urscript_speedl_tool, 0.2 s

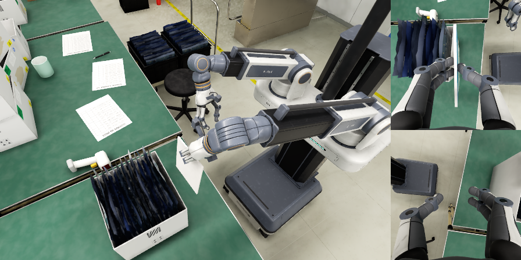R 66 754 629, 22 89 -39, -71 -13 -69, 48, tips 0 -33 146, 12 32 147, -12 32 147. L -12 643 402, -39 87 31, 83 19 52, 1, tips 0 10 145, 12 -9 146, -12 -7 146. Camera 1046, 0 79 61, 100 0 0

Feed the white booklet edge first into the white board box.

speedl(in_tool([-0.052, -0.083, 0.003, 0.02, -0.21, -0.02]), a=5) # right
rq_move(154) # right
set_thumb([0.000, 0.000, 0.000]) # right
set_index([0.000, 0.005, 0.000]) # right
set_middle([0.000, 0.005, 0.000]) # right
speedl(in_tool([0.084, -0.094, 0.059, 0.12, 0.01, 0.24]), a=5) # left
rq_move(255) # left
set_thumb([0.000, 0.000, 0.000]) # left
set_index([0.000, 0.000, 0.000]) # left
set_middle([0.000, 0.000, 0.000]) # left
